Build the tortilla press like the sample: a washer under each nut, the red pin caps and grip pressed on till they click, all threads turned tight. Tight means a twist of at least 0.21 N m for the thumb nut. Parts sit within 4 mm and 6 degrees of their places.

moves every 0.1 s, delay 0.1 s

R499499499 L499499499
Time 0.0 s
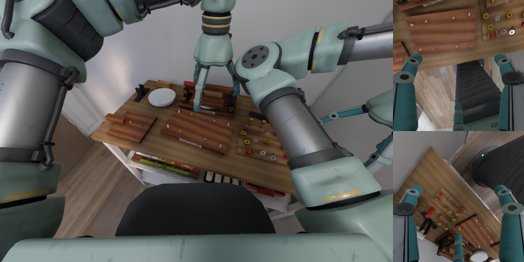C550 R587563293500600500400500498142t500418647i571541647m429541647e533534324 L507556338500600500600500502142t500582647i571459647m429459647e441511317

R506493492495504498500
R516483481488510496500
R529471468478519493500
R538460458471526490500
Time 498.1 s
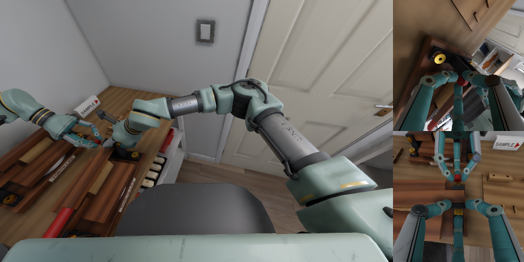C550 R421601323429570510547536581032t500476647i521512647m479512647e533554326 L396607326567573490546469583014t500517646i509495644m485490646e356557261

R501498499
hold
R502499498m502500499
hold
hold
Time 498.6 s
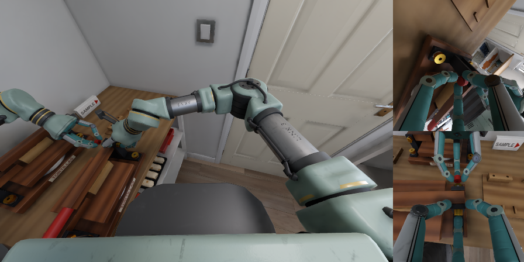C550 R420601323429570510547536581033t500476647i521512647m478512647e532554326 L395607326567573490546469583014t500517646i509495644m485490646e356557261

Rm502500500
Rm502500500
Rm501500500
L503499499
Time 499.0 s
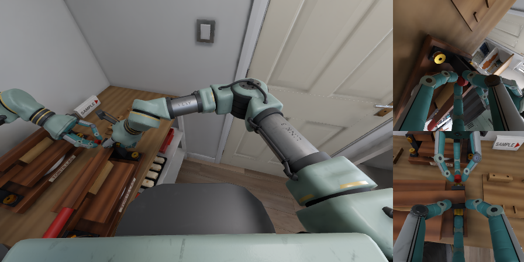C550 R421601322429570510547536581032t500476647i521512647m480512647e532554326 L396607326567573490546469583014t500517646i509495644m485490646e356557261

L505499498500499501500
L508500498
L508500498
Rm500499500 L509500498500499501500
L509499498
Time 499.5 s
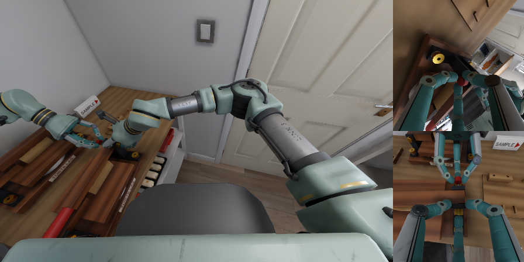C550 R421601322429570510547536581032t500476647i521512647m480512647e533554326 L397607326567574491545469584014t500517646i509495644m485490646e356557261

L509499498
L509499498m504508497
L509499497
Rm500501500 L508498497
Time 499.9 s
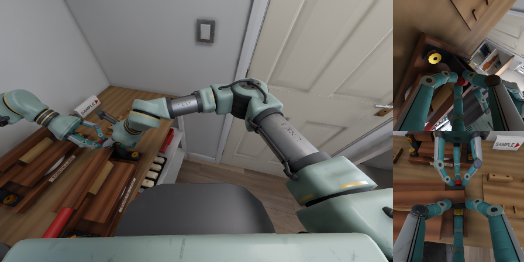C550 R421601323429570510547536581032t500476647i521512647m479512647e533554326 L399607326567574491545470584014t500517647i509495644m485491646e356557261

L507498498
hold
Lt500494497i499500499m505508497
L501499499t500493497i498501498m507509496
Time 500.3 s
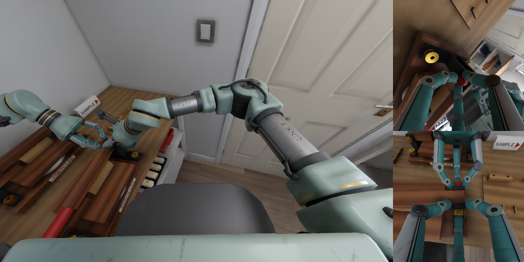C550 R421601322429570510547536581032t500476647i521512647m479513647e533554326 L401607326567574491545470584014t500517646i509495644m485491646e356557261

Rm501499500
hold
Lm506510496
hold
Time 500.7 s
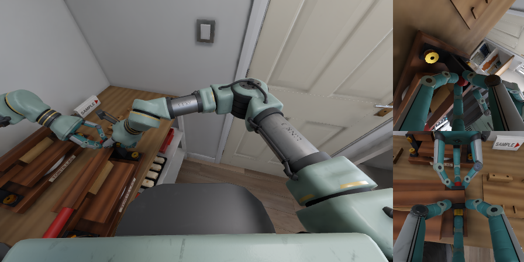C550 R421601323429570510547536581032t500476647i521512647m479512647e533554326 L401607326567574491545470584013t500517646i508496642m486491646e356557261

hold
Rm501499499 Lt500496498m503505498
Lt500499500m501500500
Lt500502500i501499500m499499500
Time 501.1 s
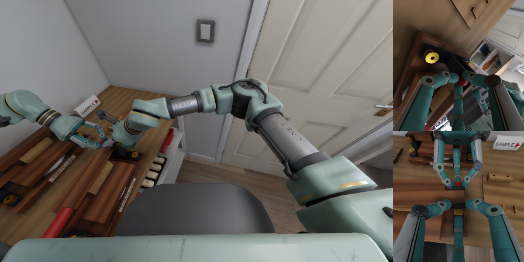C550 R421601322429570510547536581032t500476647i521512647m479512647e533554326 L401608326567574491545470584013t500517646i508496642m485491646e356557261

Lt500503500i503498500m497499500
Lt500504500i504498501m496499500
Lt500504500i504498501m496499500
hold
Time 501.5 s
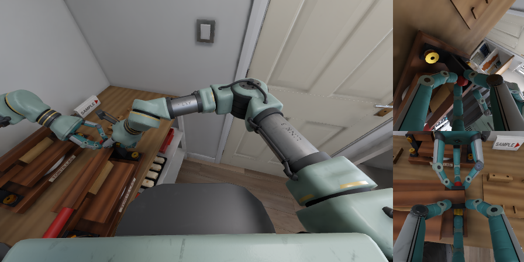C550 R421601322429570510547536581032t500476647i521512647m479512646e533554326 L401608326567574491545470584019t500521647i510494642m483489646e356557261

Rm500500501 Li502499500m496499500
hold
Lm496499501
L501495499500501497500
L499491499500501491500m496499501
Rm500501500 L498487499500502485500
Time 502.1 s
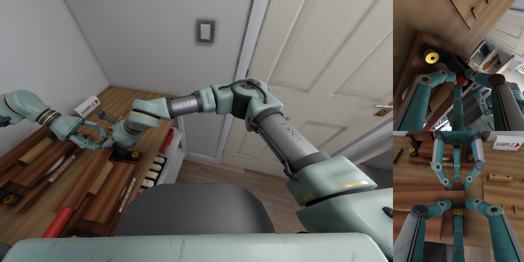C550 R421601322429570510547536581032t500476647i521512647m479512647e533554326 L401607326567574491545470584024t500523646i512493642m482488645e356557261

L497485499500502481500
L496484500500503479500t500501500i504498502m500501501
L496483500500503479500i506497503
L499486500500502482500i506496503
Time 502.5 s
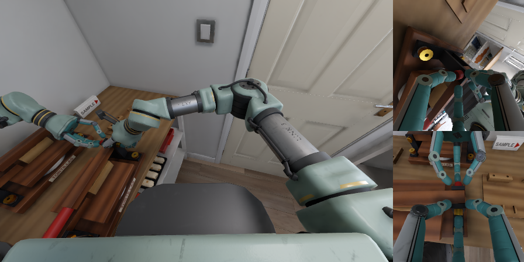C550 R421601323429570510547536581032t500476647i521512647m479512647e533554326 L400603326579561489541462583026t500523646i513493643m478487646e356558262

L504490498500501488500i505497502
Rm500499500 L506494498
Li502499501
hold
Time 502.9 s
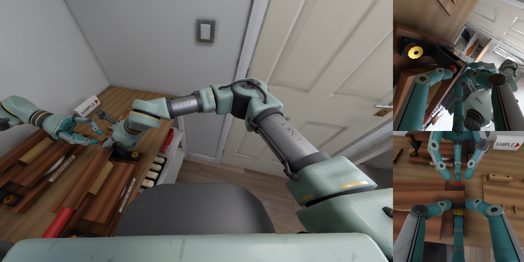C550 R421601322429570510547536581032t500476647i521512647m479512647e533554325 L400600326587548487536456583031t500524646i519489646m479488647e357560263

hold
hold
L502498499
R499498499 L504498498
R496498499 L507499498
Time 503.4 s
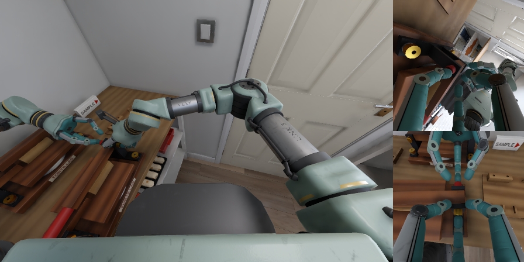C550 R421601322429570510547536581032t500476647i521512647m479512647e533554326 L401600326587547487536456583031t500524646i520488646m479488647e357560263

R493498500 L509499497
R491498500 L512499497
R491498500m504499499 L512499497500501499500i500500501
R492497499m508497498 L512500497
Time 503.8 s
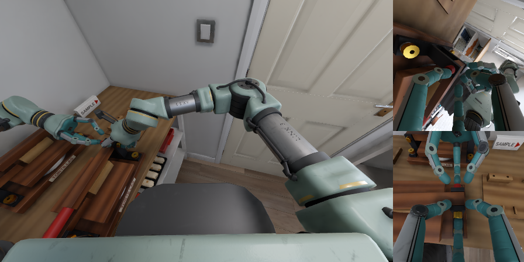C550 R419601323430570510547536581037t500476647i521512647m473515648e531553325 L402600326587548488536456583032t500524646i521488646m479488647e357560263

R492498499m510495498 L512500497
Rm512494498 L513500497
R493499499m514493497 Li498501502
Rm516492497 Li496502502
